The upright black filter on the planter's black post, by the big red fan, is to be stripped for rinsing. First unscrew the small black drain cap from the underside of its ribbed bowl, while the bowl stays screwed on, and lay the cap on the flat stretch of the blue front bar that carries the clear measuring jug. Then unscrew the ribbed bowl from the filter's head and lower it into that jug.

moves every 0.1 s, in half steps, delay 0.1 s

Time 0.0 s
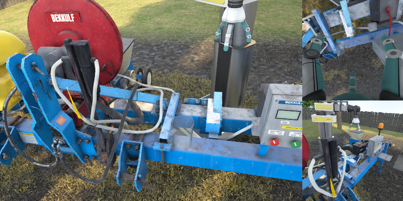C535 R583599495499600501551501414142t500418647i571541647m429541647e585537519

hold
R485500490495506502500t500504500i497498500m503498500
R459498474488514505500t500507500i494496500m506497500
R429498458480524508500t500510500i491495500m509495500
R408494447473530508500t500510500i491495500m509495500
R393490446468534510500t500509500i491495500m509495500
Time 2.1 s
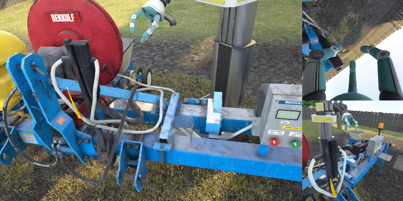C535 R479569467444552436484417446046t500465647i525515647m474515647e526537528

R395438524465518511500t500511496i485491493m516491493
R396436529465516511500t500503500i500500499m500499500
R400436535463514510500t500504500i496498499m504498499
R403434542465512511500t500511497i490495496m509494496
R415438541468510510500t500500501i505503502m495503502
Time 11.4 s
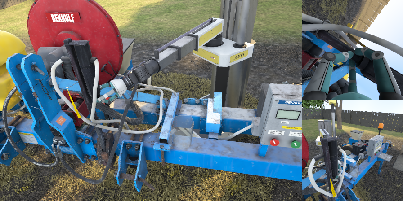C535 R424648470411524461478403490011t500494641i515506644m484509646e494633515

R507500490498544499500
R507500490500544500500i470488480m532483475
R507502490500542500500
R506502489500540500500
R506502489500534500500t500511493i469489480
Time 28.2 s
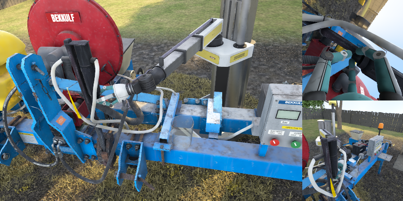C535 R426648470404525484476403496023t500487642i519508645m479510646e498633501

R497500510500440500500t500487504i505505502
R496500507500448500500t500492502m498503501
R497500505500456500500t500495501m501500501
R497498505497462501500i500501500
R495496504497470501500
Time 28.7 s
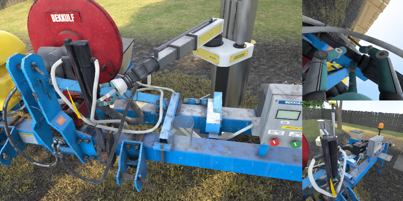C535 R426648470421525444479403486040t500473646i524513647m475515647e490633524

R496498503499476502500
R497500501502478501500
R498500504500478500500
R496500503500480500500
R497500501500482500500
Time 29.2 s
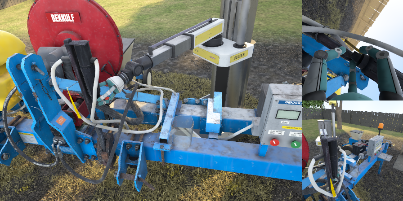C535 R425648471432525431482403483040t500472646i524514646m475514647e485633531

R497500501500486500500
hold
hold
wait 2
Rt500502500i498499500m503498500
Rt500506500i494497500m506497500
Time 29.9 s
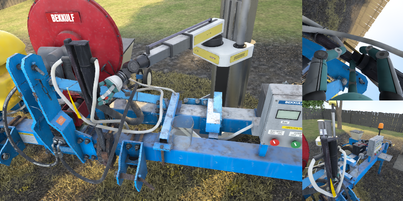C535 R425648471438525426484403481040t500472646i524514646m476514647e481633534

R500500500500502500500t500509500i492495500m509495500
R503500499500504500500t500510500i491495500m505497500
R503500499500504500500t500504500i496497500m501500499
R503500499500506500500t500504501i500501500
R501502498500510500500t500502499i494497497m509496497
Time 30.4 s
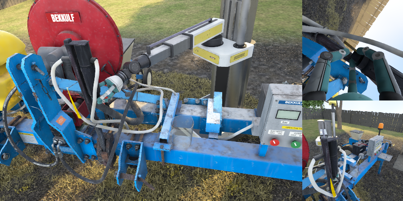C535 R425648471436525428483403482026t500482647i518510647m479512647e482633533

R503500499500514500500t500507496i487493493m516491493
R504500497500518500500t500512493i480488489m523487489
R504502497500520500500t500512493i479489488m524487487
R505504496501522498500t500507496
R505504498501526498500t500504498
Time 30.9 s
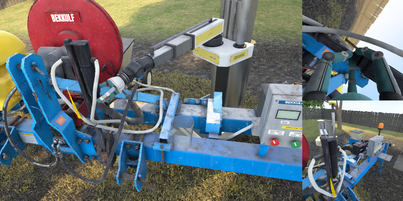C535 R425648470426525437481403484015t500492642i516507646m481508647e487633529

R505502498500530500500
R505502496500532500500
R506504494501544498500m524490487
R506504492501558498500
R506504489500568500500
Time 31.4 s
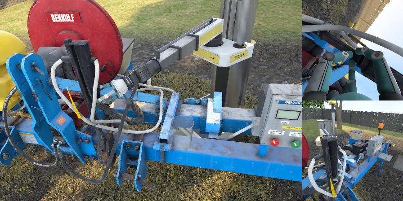C535 R425648470408525469476403492014t500493641i516507646m481508647e496633510

R503502490500568500500
R505502491500558500500m524491487
R504504493501546498500i479493488
R505504496501528498500m524492487
hold
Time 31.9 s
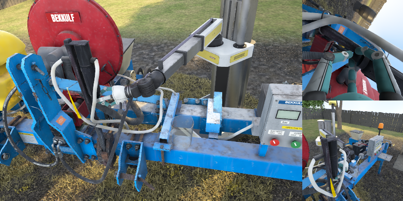C535 R425648469404524512476403503014t500492642i516506645m481507647e497633484

R504504500501504498500i479493489
hold
hold
Rt500502498i483494491m519493490
R504504500500498500500t500501499i493498497m508498497
Rt500499500i500500501m499500500
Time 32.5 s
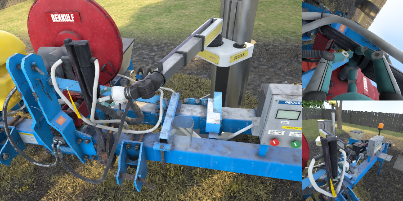C535 R425648469404524514476403503014t500492642i517506646m482507647e497633483

R504504502499494497500i501500500
R503502504499482497500t500499500m500500499
R502500505501470498500t500498500i500500499m500500499
R501500507500456500500t500497500i502501499m499501499
R498500508500446500500t500490502i505504500m496504500
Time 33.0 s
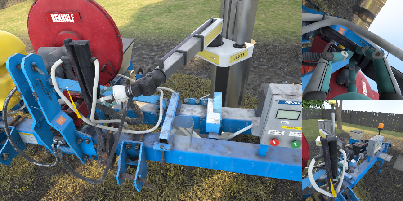C535 R426648469403525498475403500019t500490642i518507646m479509647e498633495

R498500512500442500500t500486504i507506501m494506500
R497500510500442500500t500486504i505505501m495506500
R498500508500448500500t500490503i502504501m499503500
R497500505500454500500
R496498503499462502500t500497501
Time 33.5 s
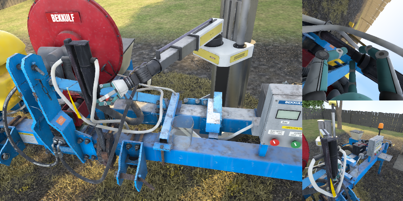C535 R426649470414525457477403488039t500475646i524513646m474515647e494633517

R495496504499470502500
R498498504500476500500
R498500504500478500500
R496500503500478500500
R496500503500480500500
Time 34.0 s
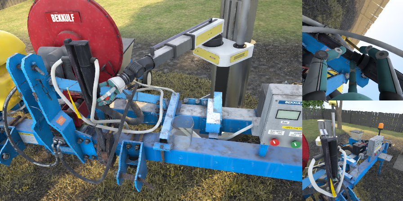C535 R426648471428525435481403483040t500472647i524514647m475514647e486633529

R497500501500482500500
R497500501500486500500
R500500500500492500500
hold
R501500498
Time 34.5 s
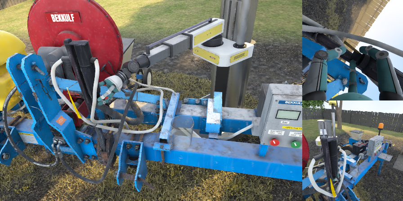C535 R425648471438525426484403481040t500472647i524514647m475514647e481633535

hold
Rt500503500i497498500m503498500
Rt500507500i494496500m506497500
R500500500500502500500t500510500i491495500m508495500
Rt500505500i495497500m509495500
R501500498500504500500t500505500i495497500m502499500
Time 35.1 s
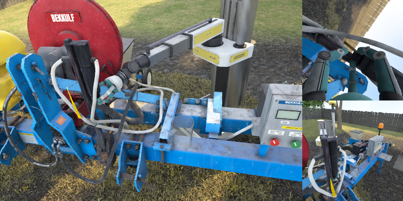C535 R425648471437525426484403481025t500481647i518510647m481511647e481633534

R503500499500506500500t500502499i496498498m503498498
R503500499500508500500t500506497i490495495m509495495
R503500499500512500500t500511495i484491491m517491491
R503500499500516500500t500513493i480489488m522488488
R504502497500518500500
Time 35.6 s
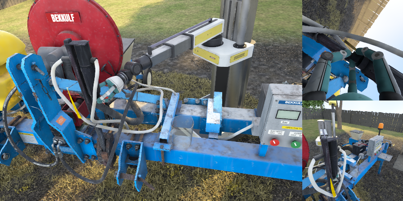C535 R425648470431525432482403483015t500491642i515507646m481509647e485633531

R505502498500520500500t500505497
R507504499501522498500t500504498m521490488
R505504498501528498500
R505502498501530498500
R506502497500538500500
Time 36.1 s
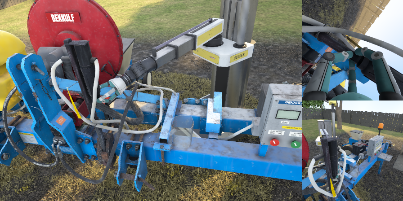C535 R425648470418525449479403487013t500493641i515507645m482509646e491633521

R506504494501550498500
R506502492500562500500t500502499i481492489
R505502491500568500500
R505502491500566500500
R505502491500556500500m521491489
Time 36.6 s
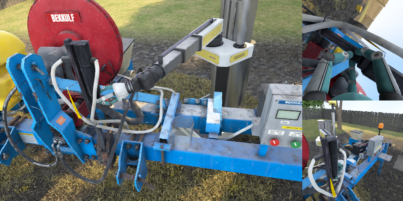C535 R425648470403525496475403499012t500493641i515506645m482508646e498633494

R506502494500540500500
R505502498500522500500m521492489
hold
hold
R504502500501500498500i483494491m517493491
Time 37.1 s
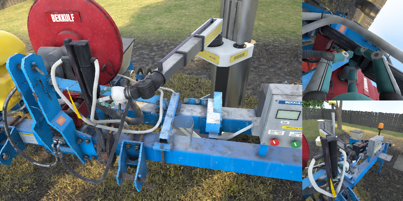C535 R425648469404525514476403504012t500493642i515506645m483508646e497633483

R504502500501498498500t500501500i492498497m508497497
Rt500499500i500500501m500501500
R505502503500494500500i501500500
R503502504500484500500i500500499m500500499
R502500505500470500500t500499500i500500499m500500499
R501500507500456500500t500497500i502501499m499501499
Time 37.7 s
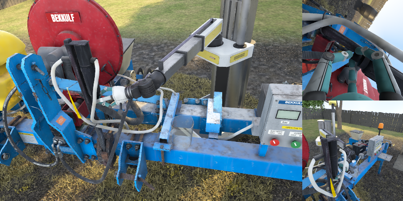C535 R426648469403525505475403502016t500492642i517506646m481509646e498633490

R500500509500446500500t500491502i505504500m495504500
R499500511500442500500t500485503i507506501m493507500
R497500510500442500500t500485504i506506501m492507500
R498500508500448500500t500489503i504505501m497503500
R497498505500454500500t500494502m501500501
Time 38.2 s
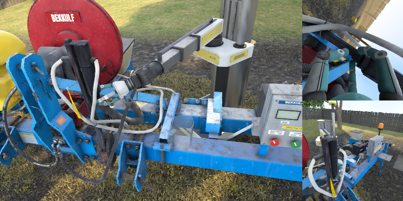C535 R426649470412526460477403489037t500476645i523512646m473515646e494633517

R495498504499462502500
R495498504499470502500m502499500
R496498503500474500500t500499500
R496500503500478500500
R496500503500480500500
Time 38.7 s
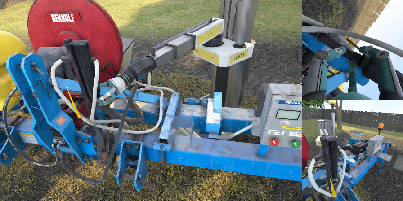C535 R425648471427525436481403483040t500472646i524514646m475514646e486633529

R499500502500480500500
R499500502500482500500
R497500501500486500500
R500500500500492500500
hold
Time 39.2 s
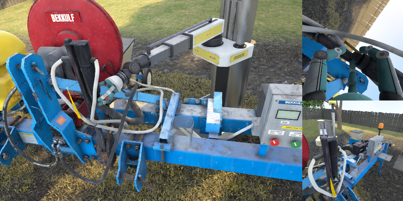C535 R425649471437525427484403481040t500472646i524514646m475514646e481633534

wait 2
Rt500502500i498499500m502499500
Rt500506500i495497500m505497500
R500498500500502500500t500509500i492495500m508496500
R500498500500504500500t500511500i491495500m510495500
R501500498500506500500t500502499i496498499m504498499
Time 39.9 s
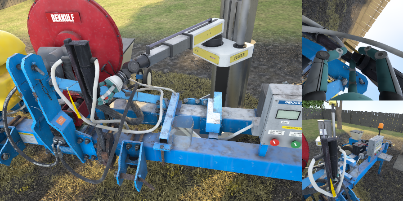C535 R425648471438525426484403481031t500477646i520512646m479512646e481633534

R501500498500506500500t500503498i493496496m508496496
R502502496500510500500t500506496i488493493m513493493
R504502497500514500500t500508496i487493493m514492492
R504502497500516500500t500508497i486493493m515492492
R504502500500518500500t500504499
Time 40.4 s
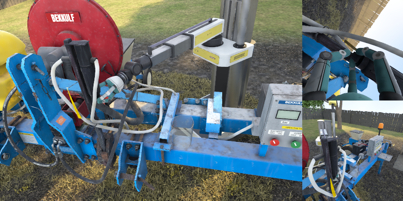C535 R425648471432525431482403482019t500487643i516508645m481510646e484633531

R505502498501522498500
R505504498501526498500
R505502498501528498500
R505504496501536498500
R506504494501548498500
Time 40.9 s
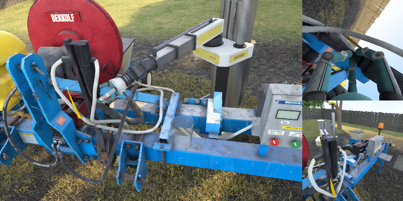C535 R425649470418525449478403487016t500490642i515508645m482509646e492633520

R505502491500558500500i488494494
R505500491500562500500
R505500491500564500500m515493493
R503502490500564500500
R503502490501558498500
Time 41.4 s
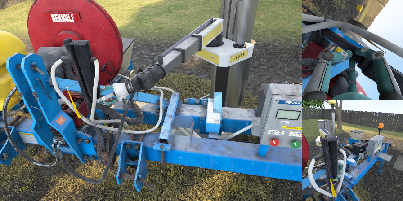C535 R425648470403525496475403499015t500490642i516507645m482509646e498633490

R502502492501548498500
R503504495501534498500
R501504498
R499506502499506497500t500501499i487498495m513496494
R499508502499502497500
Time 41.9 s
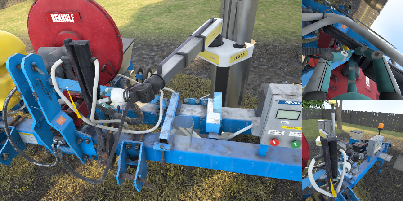C535 R426649469407526525475403507014t500490642i516505644m483506645e495633476

R503506499499500497500
R505504498m514497494
R505500498
hold
hold
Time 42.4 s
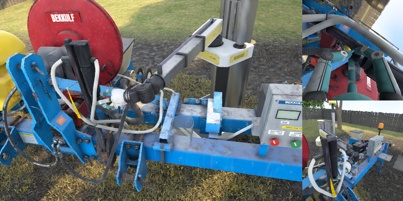C535 R427650469407527525474404507014t500489642i516505645m482506645e496633476

R514500496i489499496m513498495
R530500491t500499501i491500497m511499496
R547498484500498500500t500498501i492501497m509500497
R559496482500496500500t500497501m508500497
R570486487502490505500t500497501i493501498m508499497
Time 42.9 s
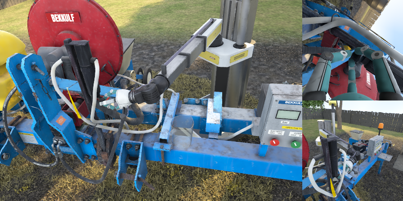C535 R436650466407527524474404507016t500488643i517505645m483507646e504633474

R579476496503486511500t500497501i494501498m507499497
R591478503501480512500t500498501
R600484503500476509500m507499498
R609494503501470503500
R613506501502466496500m506500498
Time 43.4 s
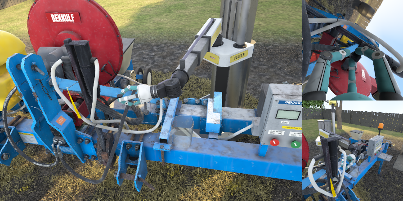C535 R460646465402520505480402501019t500485644i517506645m482507646e529633485

R616518503500462491500i494500498
R619524502501460489500
R622526504502458488500t500499500
R622528504503456486500
R622528504505456487500
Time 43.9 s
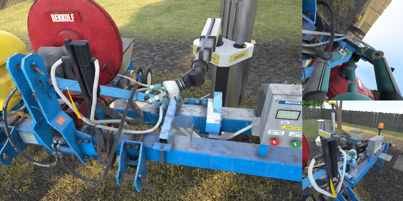C535 R489651465408529475472404492019t500485644i517506645m482508646e550633502

R622528504505456487500
R622530501506458485500
R622532496507460486500
R617538485513462484500
R612544476518466483500
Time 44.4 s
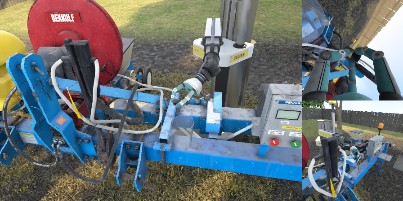C535 R524660464430544444466410472019t500484644i517506645m482508646e572633523

R606558470528470481500
R601568472537472481500
R593572474542472479500
R587572480545474479500
R584566483545472479500
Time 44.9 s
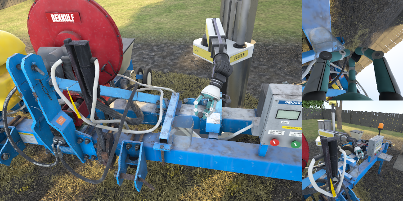C535 R549676457452569446464428440019t500484644i517506645m482508646e580633517

R584560486545470479500
R583552487543468478500
R582546487542468477500
R582538487538466475500
R582528487535464476500
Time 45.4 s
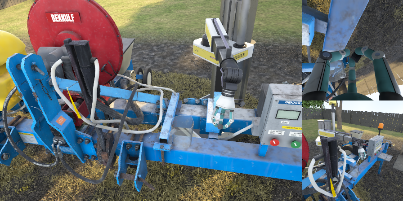C535 R572690455480593469474465410019t500484644i517506645m482508646e585633501

R568518491529468479500
R551510493523476483500
R527506496513486489500
R510502498
hold
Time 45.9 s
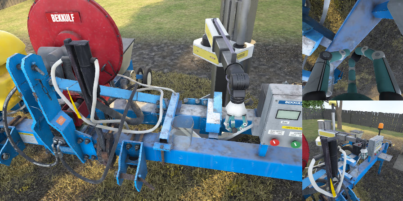C535 R586694453499599486492486401019t500484644i517506645m482508646e587633487

hold
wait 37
R498502499
R498512499e500512500
R500526500e499526502
R500542500e500538500
